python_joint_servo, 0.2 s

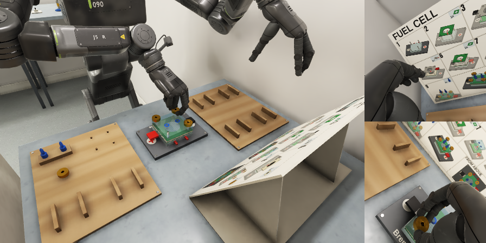R joints 76 20 -96 105 38 -69 74, 447 36 62, 0 2 -100, 93 37 1, 17, tips 15 31 124, 24 63 125, 6 63 125, -10 42 57, -22 42 51. L joints 66 23 -37 82 25 -100 44, 618 225 235, 0 -1 -100, -94 -33 0, 96, tips 15 12 123, 21 -106 124, 4 -106 125, -13 -107 122, -28 -105 102. Torso joints 356. Base. Camera 889 -249 446, -63 45 -64, 56 83 3
right.servo_j([1.327, 0.356, -1.676, 1.835, 0.667, -1.196, 1.292])
right.gripper.move(0.017)
right.move_thumb(0.015, 0.031, 0.124)
right.move_index(0.024, 0.063, 0.125)
right.move_middle(0.006, 0.063, 0.125)
right.move_ring(-0.010, 0.042, 0.057)
right.move_little(-0.022, 0.042, 0.051)
left.servo_j([1.157, 0.409, -0.644, 1.424, 0.443, -1.748, 0.767])
left.gripper.move(0.096)
left.move_thumb(0.015, 0.012, 0.123)
left.move_index(0.021, -0.106, 0.124)
left.move_middle(0.004, -0.106, 0.125)
left.move_ring(-0.013, -0.107, 0.122)
left.move_little(-0.028, -0.105, 0.102)
torso.move(0.356)
base.move(0.000, 0.000, 0.000)

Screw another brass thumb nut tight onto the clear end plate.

right.servo_j([1.266, 0.200, -1.618, 1.751, 0.613, -1.609, 1.727])
right.gripper.move(0.002)
right.move_thumb(0.016, 0.047, 0.119)
right.move_index(0.022, 0.054, 0.123)
right.move_middle(0.006, 0.054, 0.122)
right.move_ring(-0.010, 0.042, 0.056)
right.move_little(-0.021, 0.041, 0.052)
left.servo_j([1.155, 0.408, -0.645, 1.423, 0.442, -1.746, 0.767])
left.move_ring(-0.013, -0.106, 0.122)
torso.move(0.357)
